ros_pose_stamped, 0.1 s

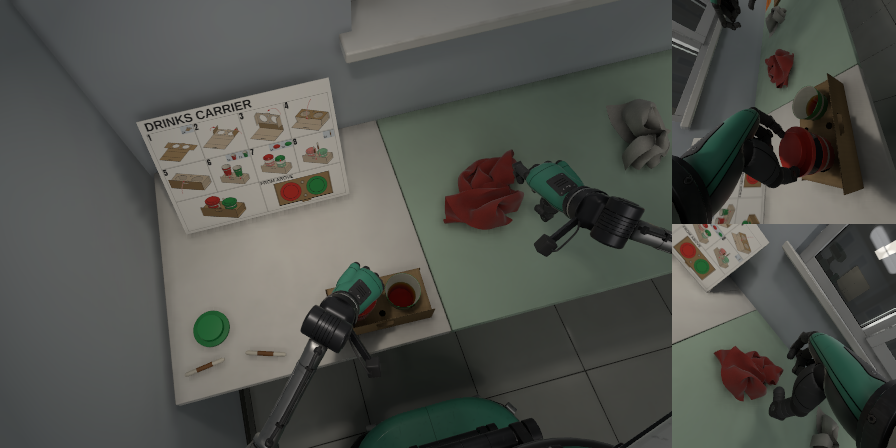R 528 -221 217, 27 -10 -96, 94 24 24, 31, tips 16 15 107, 16 78 108, 6 43 74, -10 40 66, -21 39 60. L 448 152 136, 31 14 -94, -46 89 -2, 33, tips 15 -13 125, 15 -78 125, 6 -45 63, -10 -42 56, -22 -42 51. Base. Camera 189 211 1035, 42 -6 -90, -25 -97 -5
right_pose: {position: {x: 0.5284, y: -0.2208, z: 0.2168}, orientation: {x: 0.614, y: 0.776, z: 0.043, w: 0.139}}
right_gripper: {position: 0.0306}
right_thumb: {thumb_x: 0.0161, thumb_y: 0.0153, thumb_z: 0.1073}
right_index: {index_x: 0.0160, index_y: 0.0783, index_z: 0.1078}
right_middle: {middle_x: 0.0062, middle_y: 0.0434, middle_z: 0.0742}
right_ring: {ring_x: -0.0100, ring_y: 0.0401, ring_z: 0.0661}
right_little: {little_x: -0.0215, little_y: 0.0392, little_z: 0.0596}
left_pose: {position: {x: 0.4485, y: 0.1515, z: 0.1361}, orientation: {x: -0.235, y: 0.957, z: 0.030, w: 0.170}}
left_gripper: {position: 0.0335}
left_thumb: {thumb_x: 0.0145, thumb_y: -0.0129, thumb_z: 0.1245}
left_index: {index_x: 0.0150, index_y: -0.0782, index_z: 0.1254}
left_middle: {middle_x: 0.0064, middle_y: -0.0446, middle_z: 0.0631}
left_ring: {ring_x: -0.0104, ring_y: -0.0423, ring_z: 0.0561}
left_little: {little_x: -0.0219, little_y: -0.0418, little_z: 0.0508}
base: {forward: 0.0000, left: 0.0000, turn_left: 0.000}

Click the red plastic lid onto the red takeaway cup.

right_pose: {position: {x: 0.5284, y: -0.2210, z: 0.2167}, orientation: {x: 0.614, y: 0.776, z: 0.043, w: 0.139}}
right_gripper: {position: 0.0304}
right_thumb: {thumb_x: 0.0160, thumb_y: 0.0154, thumb_z: 0.1073}
right_index: {index_x: 0.0161, index_y: 0.0782, index_z: 0.1078}
right_middle: {middle_x: 0.0062, middle_y: 0.0433, middle_z: 0.0742}
right_ring: {ring_x: -0.0101, ring_y: 0.0401, ring_z: 0.0661}
right_little: {little_x: -0.0212, little_y: 0.0392, little_z: 0.0597}
left_pose: {position: {x: 0.4486, y: 0.1516, z: 0.1363}, orientation: {x: -0.236, y: 0.956, z: 0.030, w: 0.169}}
left_gripper: {position: 0.0186}
left_thumb: {thumb_x: 0.0156, thumb_y: -0.0282, thumb_z: 0.1229}
left_index: {index_x: 0.0162, index_y: -0.0632, index_z: 0.1230}
left_middle: {middle_x: 0.0064, middle_y: -0.0446, middle_z: 0.0630}
left_ring: {ring_x: -0.0106, ring_y: -0.0426, ring_z: 0.0558}
left_little: {little_x: -0.0215, little_y: -0.0418, little_z: 0.0507}
base: {forward: 0.0001, left: 0.0000, turn_left: 0.000}
